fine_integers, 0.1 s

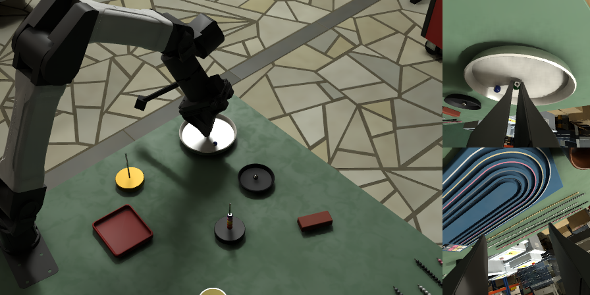R 316 -307 130, 59 3 -81, 22 95 20, 75. L 475 346 19, 32 -39 -86, 76 64 -1, 9. Camera 27 -423 898, 37 58 -72, 85 -53 0
31636,-30705,13011,3709,24885,1680,7500,47516,34559,1881,11108,23998,-3171,878

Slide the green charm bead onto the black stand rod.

31635,-30698,13009,3689,24892,1688,7500,47562,34302,2984,10169,24307,-3318,411
